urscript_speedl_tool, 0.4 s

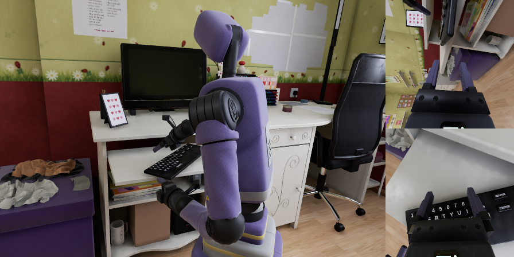R -117 379 1027, -63 66 41, 55 0 84, 68. L -90 446 801, -51 13 85, 15 99 -6, 40. Camera 1062, 1 27 96, 100 -6 0

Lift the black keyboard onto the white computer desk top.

speedl(in_tool([0.029, 0.077, -0.015, -0.20, 0.00, 0.17]), a=5) # right
rq_move(0) # right
speedl(in_tool([0.080, -0.006, -0.004, 0.26, 0.20, 0.20]), a=5) # left
rq_move(105) # left
